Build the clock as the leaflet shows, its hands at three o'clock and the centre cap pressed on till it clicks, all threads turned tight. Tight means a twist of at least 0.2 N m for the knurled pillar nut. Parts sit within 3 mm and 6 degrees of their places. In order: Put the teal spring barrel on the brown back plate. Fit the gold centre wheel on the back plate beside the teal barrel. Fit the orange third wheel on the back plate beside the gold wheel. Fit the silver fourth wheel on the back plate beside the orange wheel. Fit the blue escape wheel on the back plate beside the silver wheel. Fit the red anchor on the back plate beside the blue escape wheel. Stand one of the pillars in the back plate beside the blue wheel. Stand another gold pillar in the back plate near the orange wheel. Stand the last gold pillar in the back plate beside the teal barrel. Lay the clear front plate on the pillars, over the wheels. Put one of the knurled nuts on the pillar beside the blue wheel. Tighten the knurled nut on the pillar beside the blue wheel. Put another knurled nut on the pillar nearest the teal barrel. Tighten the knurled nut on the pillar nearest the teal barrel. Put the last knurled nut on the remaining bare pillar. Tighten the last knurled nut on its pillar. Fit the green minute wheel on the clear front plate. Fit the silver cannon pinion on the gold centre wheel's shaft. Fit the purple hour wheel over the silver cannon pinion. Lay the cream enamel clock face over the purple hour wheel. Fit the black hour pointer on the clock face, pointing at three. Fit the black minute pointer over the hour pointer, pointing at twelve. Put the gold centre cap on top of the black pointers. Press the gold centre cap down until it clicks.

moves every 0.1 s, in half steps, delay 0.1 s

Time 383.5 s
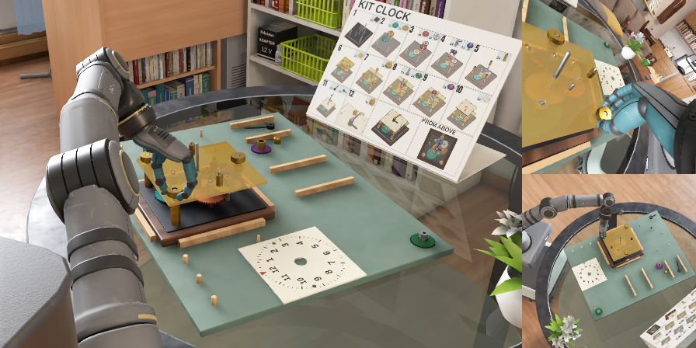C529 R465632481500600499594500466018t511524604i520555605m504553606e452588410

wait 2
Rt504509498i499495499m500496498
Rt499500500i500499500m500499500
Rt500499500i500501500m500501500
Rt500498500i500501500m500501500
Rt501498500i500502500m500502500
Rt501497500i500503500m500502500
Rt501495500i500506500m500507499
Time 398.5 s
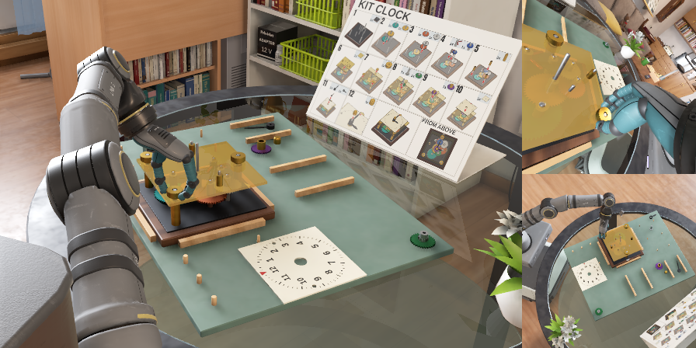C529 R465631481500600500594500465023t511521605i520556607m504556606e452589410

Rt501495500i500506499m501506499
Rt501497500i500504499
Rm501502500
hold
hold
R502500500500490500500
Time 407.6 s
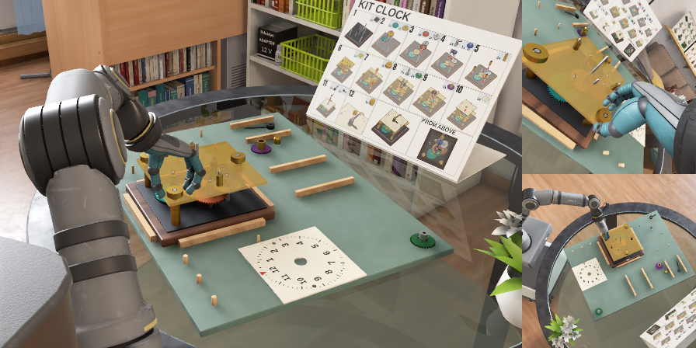C529 R465632481500600499585500553033t513516605i520562605m506562605e455565390

R500498498502374502500
R502498500502382502500
R504496501502388500500
R504496501502390500500
R504496501502388502500
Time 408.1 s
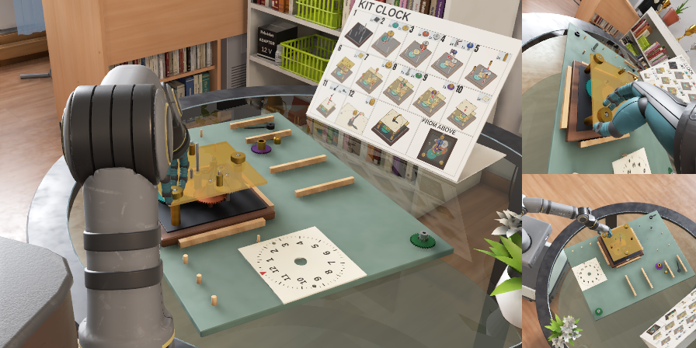C529 R464632481501600499511501599033t513516605i520562605m506562605e468558381

R503496504501382504500
R503494504501376504500
R503494504501370504500
R502496502501378504500
R504498501501414504500
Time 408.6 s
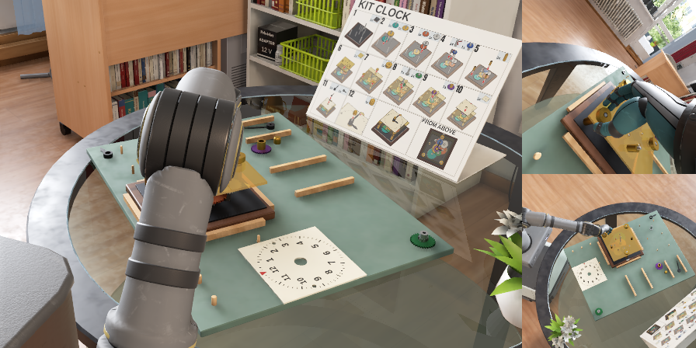C529 R464632481502600499432502573033t513516605i520562605m506562605e483564389

R504498501501454504500
hold
R502498500
hold
hold
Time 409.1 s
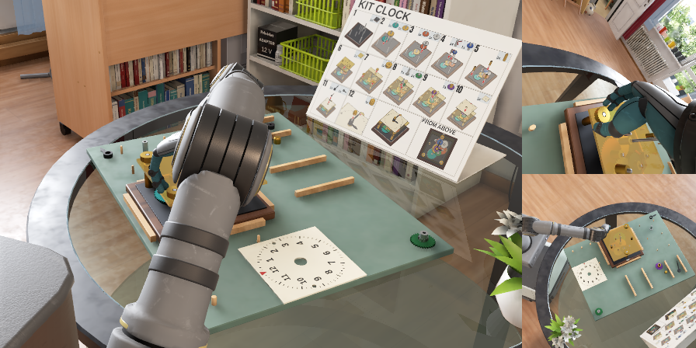C529 R465631481500600500409500542033t513516605i520562605m506562605e489571396

hold
Rt500504500i500497500m500496500
R500500498t500505500i500495500m500495500
Rt500505500i500495500m500495500
Rt500505500i500495500m500494500
R502500500t500499500i500495500m500494500
Rt500499500i500495500m500494500
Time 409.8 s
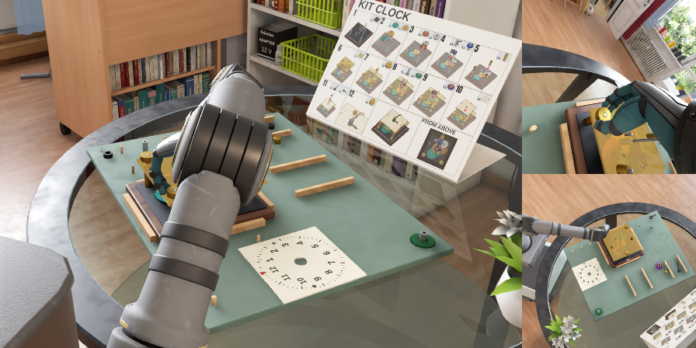C529 R465632481500600500410500543023t513521605i520557605m506557605e489570396

Rt500505499i500498499m500498499
R502500500500508500500t501515497i499494498m499494497
R502500500500546500500t502523493i499490497m499490495
R500500500500590500500t502524491i498488496m499488494
R500500500500624500500t503524491i498488496m500488495
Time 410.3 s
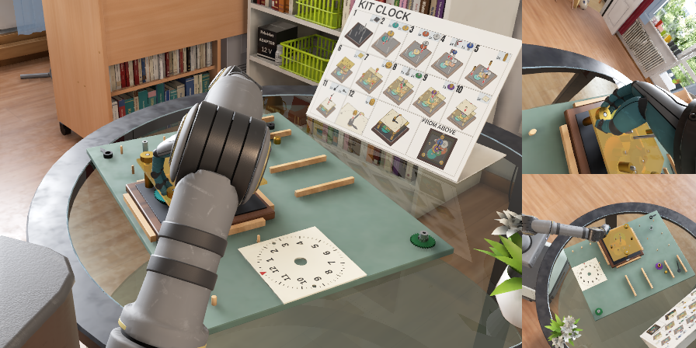C529 R465632481500600500416500554018t513523604i520554605m505553605e488569394

R502500498500636500500i498488496
R502498498500630500500
R500498498502620502500
R498498498502612502500
R498498498502612500500
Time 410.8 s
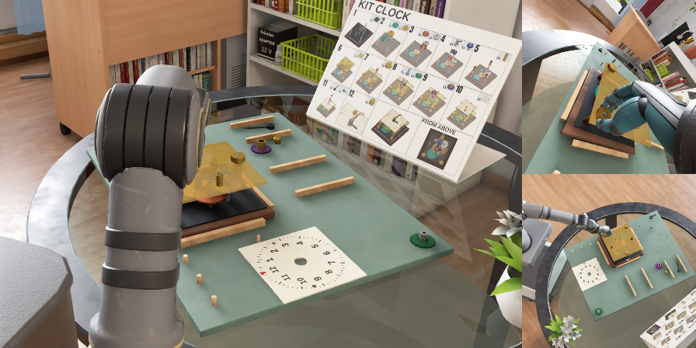C529 R465632481500600499492501600018t512524604i521554605m506554605e474559382

R498498500502612500500
R500498500502602498500
R500498500502590498500
R500498500502578498500
R500498500500574498500
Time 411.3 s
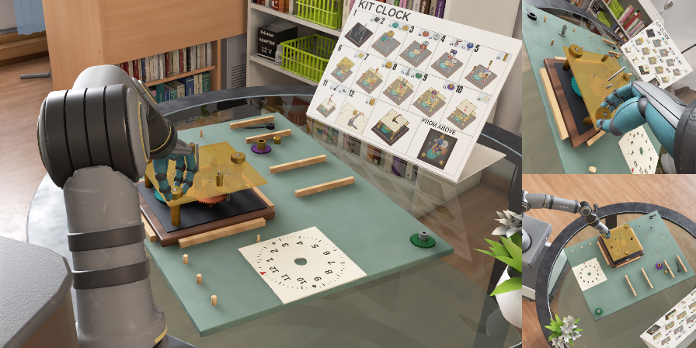C529 R465632481499600500565501576018t511524604i521554605m506554605e459561384

R500498500500572498500
R500498500500574498500
R500498500500574498500t507523492m498486494
R500498500500572498500
R500498500500572500500
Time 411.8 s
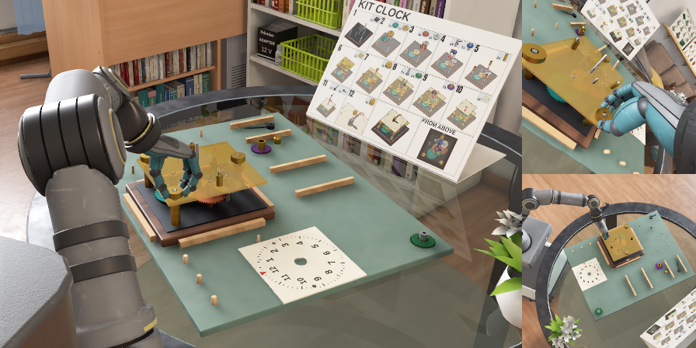C529 R465632481500600500593500538018t509524604i521553605m505554606e453567391

R500498500500570500500
R500500498498552500500
hold
Rt508523492i497488496
hold
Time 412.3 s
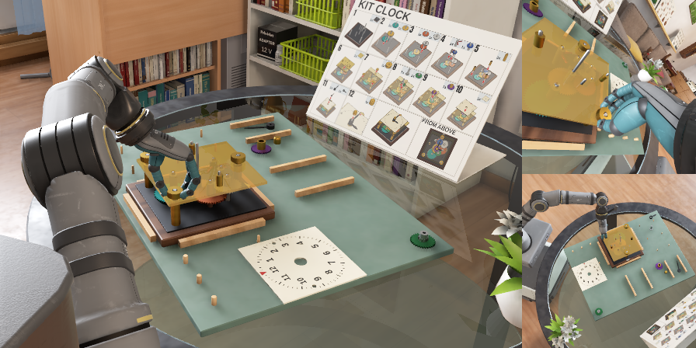C529 R465632481501600500600499501017t510524604i521553605m504554606e450576401

hold
Rt505513497i498493498m500492497
R502498498t500501500i500499500m500499500
Rt500499500i500501500m500501500
Rt500499500i500502500m500501500
Rt501498500m500502500
Rt501498500i500502500m500502500
Rt501493499i499507499m500506499
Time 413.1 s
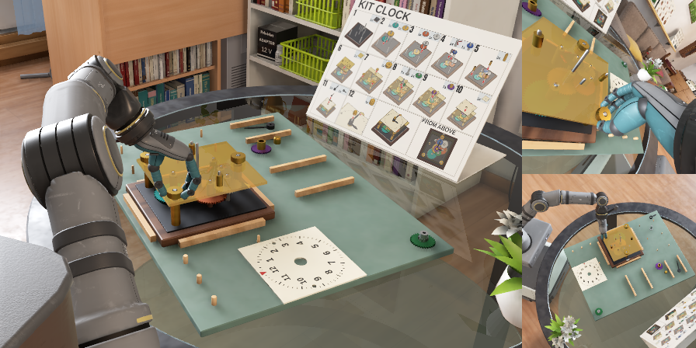C529 R464632481500600500600500501023t510521604i522556606m504557606e450576401

Rt502495500i499508499m501505499
Ri499505499
Ri499502500
hold
Ri499499501
R502500500502480500500
R502500500500440502500
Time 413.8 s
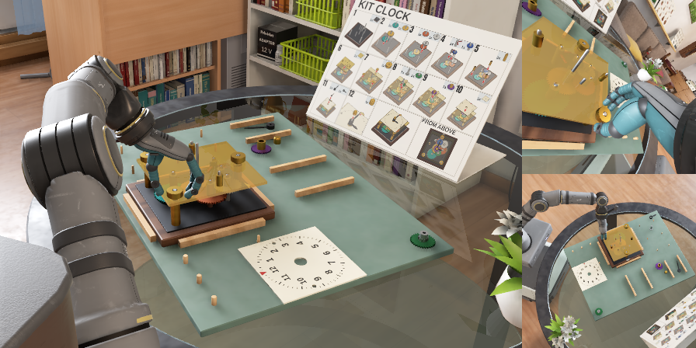C529 R464632481500600500600500501034t512516604i520563605m505562605e450576401

R500498500500402502500
R500498500500376500500
R500498498500368500500
R500498498500366500500
R500498498500370502500
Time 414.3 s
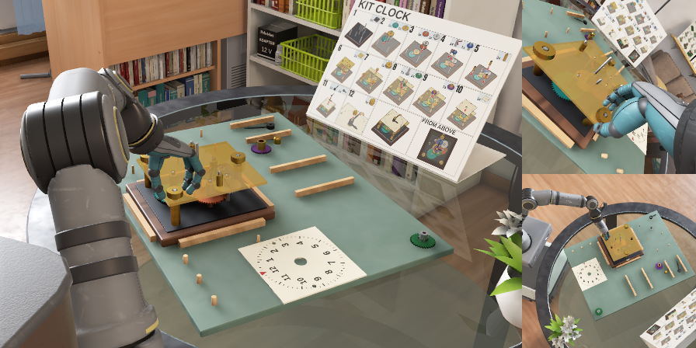C529 R465632481500600499579500561033t512516604i520562606m505562605e456564388

R502498500502378502500
R504498499502384502500
R504498501502388500500
R504496501502390502500
R503494504502412502500
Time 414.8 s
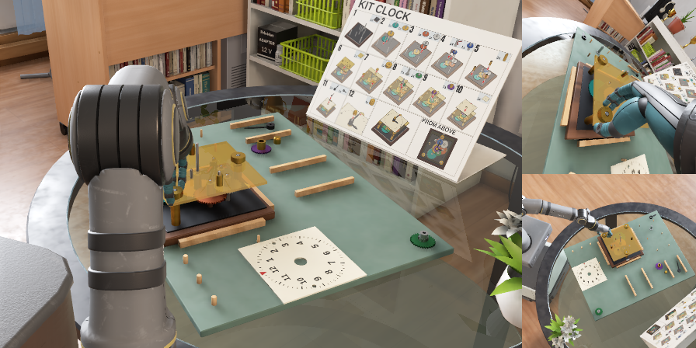C529 R464632480501600499503501600033t512516604i520562606m505562605e470558381

R503494504503446504500
hold
hold
R502500500500498502500
R502500500
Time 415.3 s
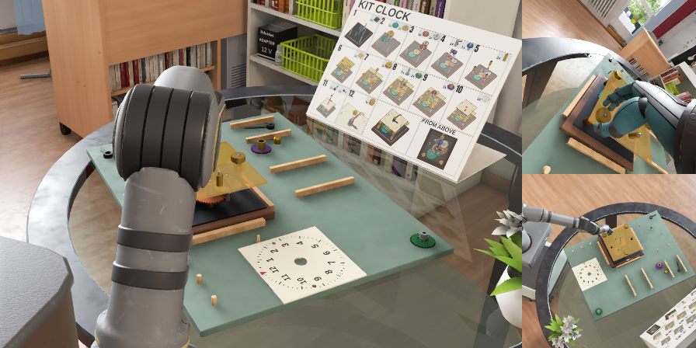C529 R464632481500600500464500593033t512516604i520562606m505562605e477560383

hold
hold
R500498500t501503500i500496500m500497500
Rt501505500i500494500m500495500
Ri500494500
Rt500504500i500494500m500495500
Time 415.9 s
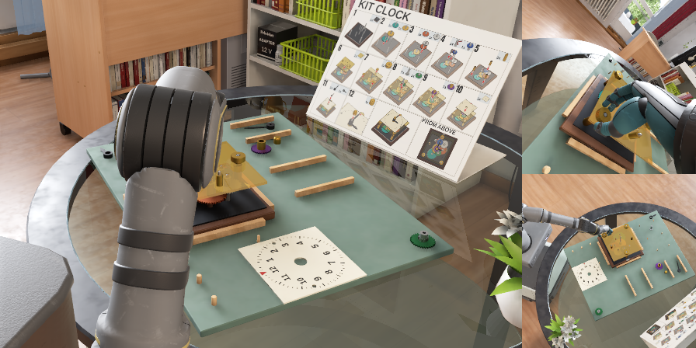C529 R464632481500600500463500593026t513519604i520558606m505559605e478560383

Rt500504500i500494500m500495500
Rt500504500i500499500m500495500
Rt500501500i500497499m500499500
R502500498498504500500t501510498i499493498m500496498
R502500498498524500500t502520494i498488496m500492496
R502500498498546500500t502526490i498485495m500488495
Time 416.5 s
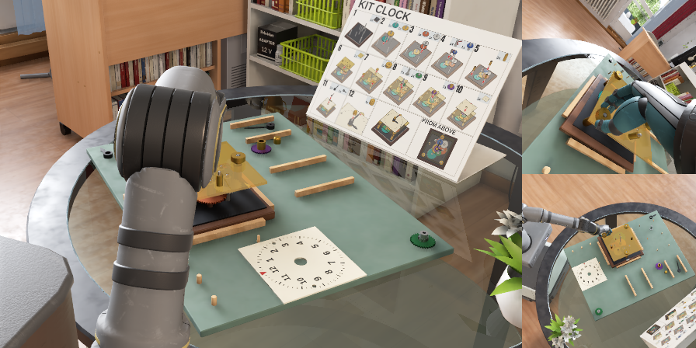C529 R464631481500600500464500593021t513522605i520554606m505555605e477560383

R500500500500562500500
R500500500500570500500i498484494m499486494
R500498500500572500500t505524491i497485495
R502498500500572500500
R502498500502572500500t509524491
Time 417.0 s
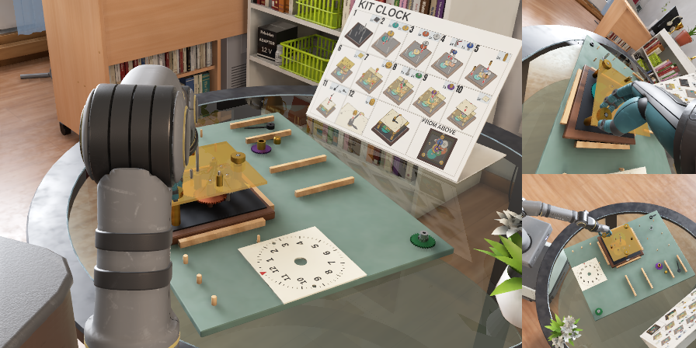C529 R464632481499600499508501600016t508525604i521551605m505556605e468558381

R504498499502574500500
R504498499502574498500t512524491m499485494
R504498499500574498500
R504498497500574498500t514524490m499484493
R504498497500576500500
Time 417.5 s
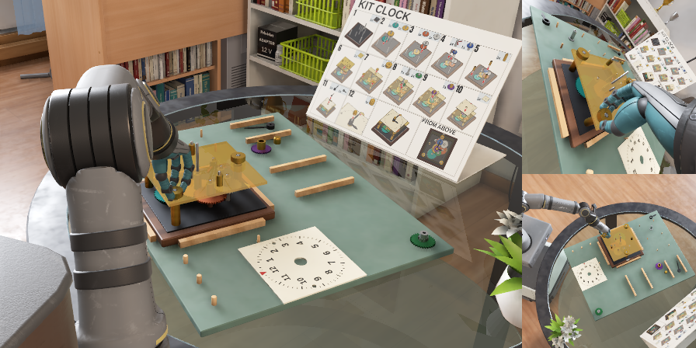C529 R464632481500600500556500583016t506525603i521551605m505556606e460561384

R507500495500576500500
R509500494498572500500t504521491i497488495m499480491
R505498491498552500500t495514495m499485494
Rt495507498
Rt495508497m497485494
